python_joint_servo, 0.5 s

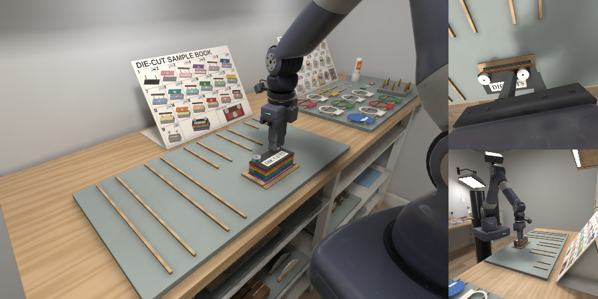R joints -5 38 96 0 45 -23, 480 36 77, 0 0 -100, 47 -88 0, 32. Torso joints 499. Base. Camera -64 402 428, 81 -31 -50, -37 -93 -2
arm.servo_j([-0.082, 0.668, 1.680, 0.004, 0.793, -0.405])
arm.gripper.move(0.032)
torso.move(0.499)
base.move(0.000, 0.000, 0.000)

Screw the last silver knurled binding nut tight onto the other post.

arm.servo_j([-0.086, 0.666, 1.681, -0.006, 0.794, -1.519])
